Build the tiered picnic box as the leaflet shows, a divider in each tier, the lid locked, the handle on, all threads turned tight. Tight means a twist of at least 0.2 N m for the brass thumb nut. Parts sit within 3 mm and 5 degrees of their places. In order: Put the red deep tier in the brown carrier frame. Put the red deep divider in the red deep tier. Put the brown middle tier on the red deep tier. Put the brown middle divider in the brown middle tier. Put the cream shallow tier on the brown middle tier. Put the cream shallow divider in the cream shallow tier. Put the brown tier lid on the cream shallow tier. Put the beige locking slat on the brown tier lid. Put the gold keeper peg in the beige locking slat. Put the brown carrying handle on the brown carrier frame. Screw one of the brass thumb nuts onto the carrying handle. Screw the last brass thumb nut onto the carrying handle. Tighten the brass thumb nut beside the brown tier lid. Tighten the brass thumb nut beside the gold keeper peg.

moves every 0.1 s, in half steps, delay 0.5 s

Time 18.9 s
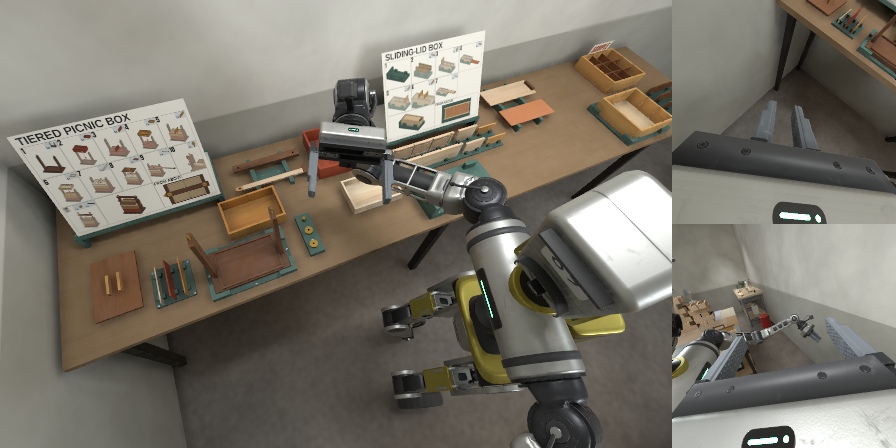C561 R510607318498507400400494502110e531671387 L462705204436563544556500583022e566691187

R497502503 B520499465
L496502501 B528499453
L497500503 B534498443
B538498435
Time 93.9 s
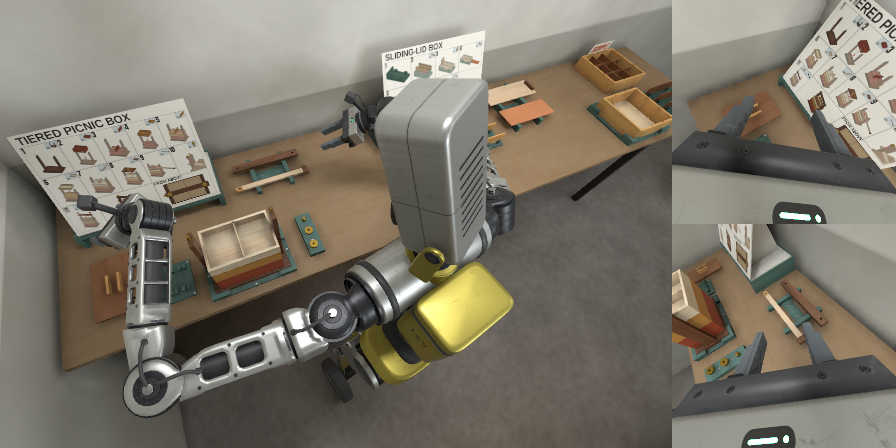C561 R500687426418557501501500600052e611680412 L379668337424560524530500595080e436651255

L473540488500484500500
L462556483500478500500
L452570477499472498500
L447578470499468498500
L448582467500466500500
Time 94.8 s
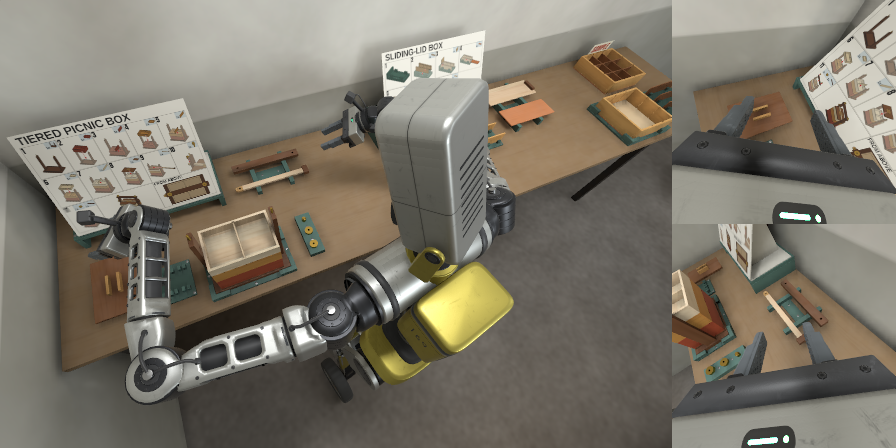C561 R500687427418557501501500600052e611680412 L369682333421561508510500599080e435653259

L496586499499470498500e496528561
L498568507500476500500e499528558
L501556508500482500500e503530550
L500536506500488500500e502520537
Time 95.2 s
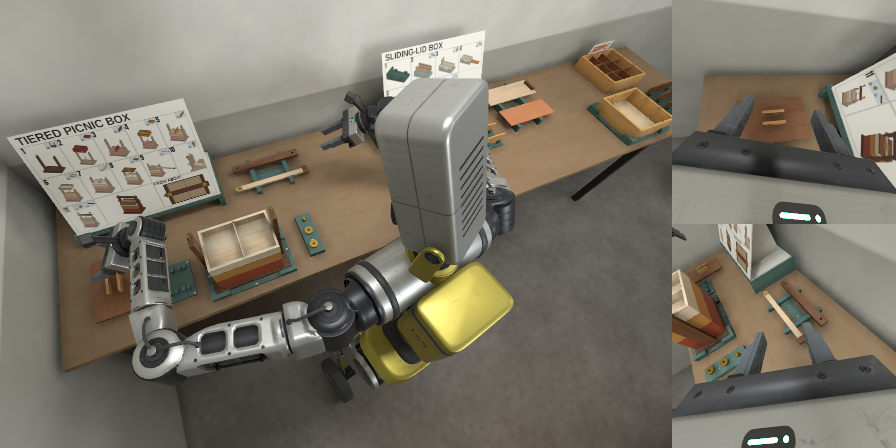C561 R500687427418557501501500600052e611680412 L360699326421561491488500599080e433658266

L502522506500492500500
L501510504
hold
hold
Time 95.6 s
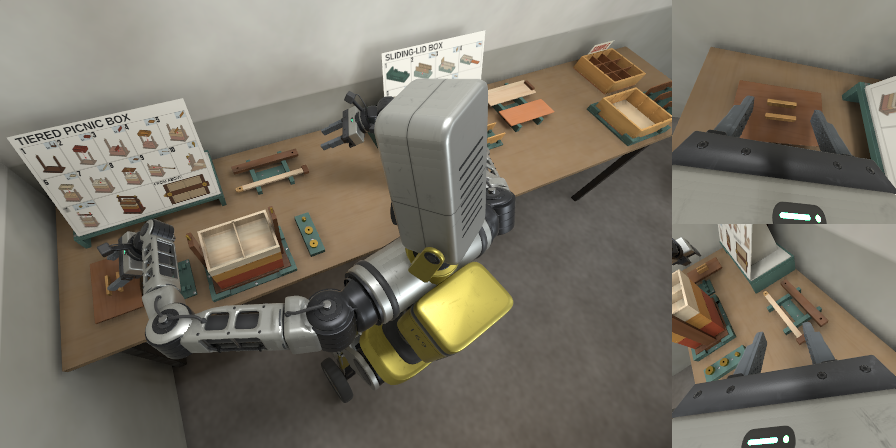C561 R500687427418557501502500600052e611680412 L358719326426561473465500594080e432664278

hold
L496506499
L493516498
L489528498501498497500
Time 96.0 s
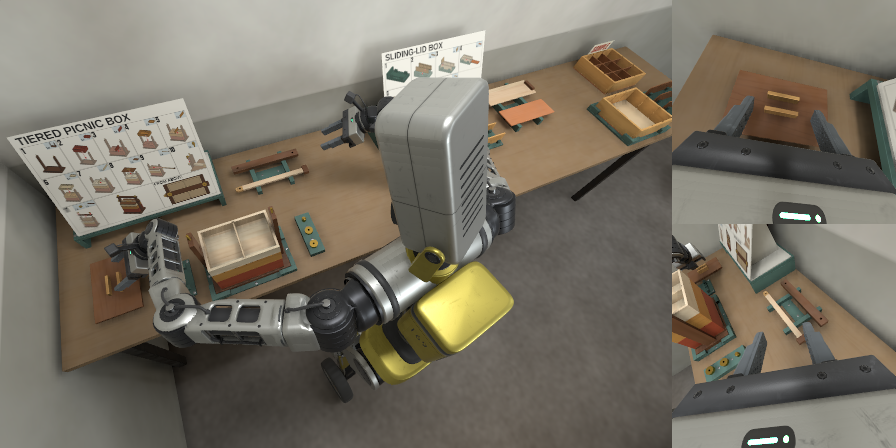C561 R500688427418557501501500600052e611680412 L358723327427561469461500592080e433667284

L486534496
L485536495
L487532494
L492524494
L495514498
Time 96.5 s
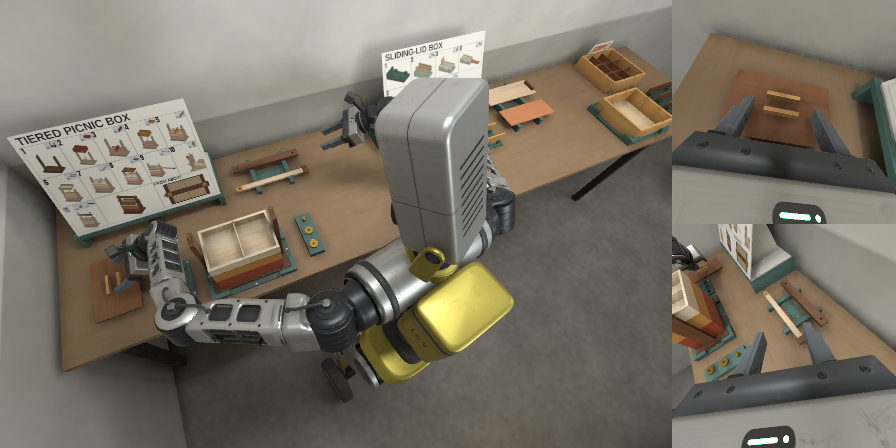C561 R500687427418557501501500600052e611680412 L357726326427561469461500592080e433668285

L497506499
hold
hold
hold
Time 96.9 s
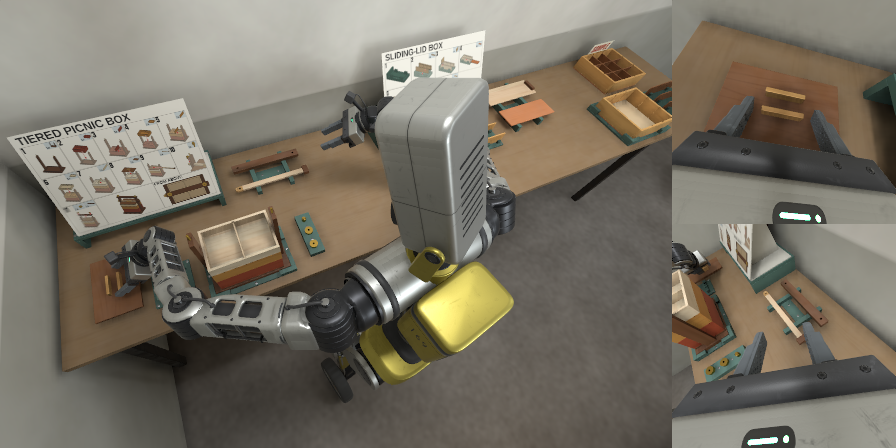C561 R500687427418557501501500600052e611680412 L354733325428562468460500592080e434672289

L500500500500500500460
L500500500500500500460
L500500500500500500460
L500500500500500500490
L500494500500500500490
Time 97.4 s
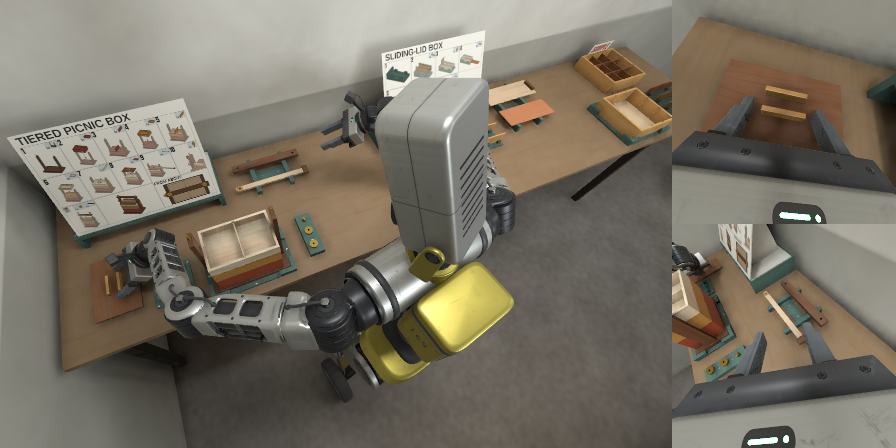C561 R500687427418557501501500600052e611680412 L354734325428562469460500592080e435673290

L500482500500500500490
L500458500500504500500
L503432501500508500500
L509414501501518502500
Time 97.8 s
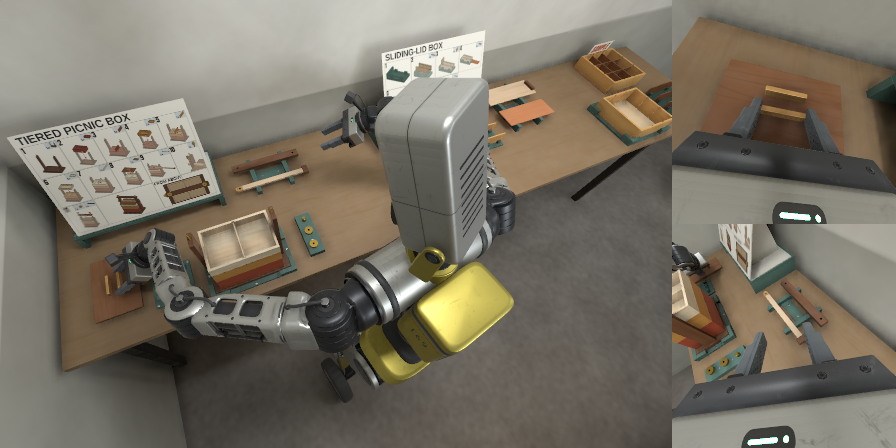C561 R500687427418557501501500600052e611680412 L354734325428562469460500592059e435673290

L516406503501528502500
L522402503498534501500
L527400503498538501500
L527400505500538500500
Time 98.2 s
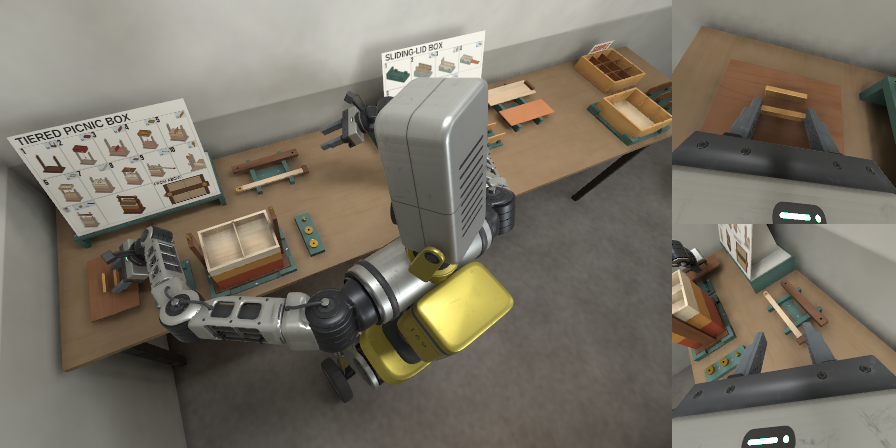C561 R500688427418557501501500600052e611680412 L354728325428562470462500593059e434671287

L527402505500536500500
L523414507500532500500
L518428504501526502500
L514446504501518502500
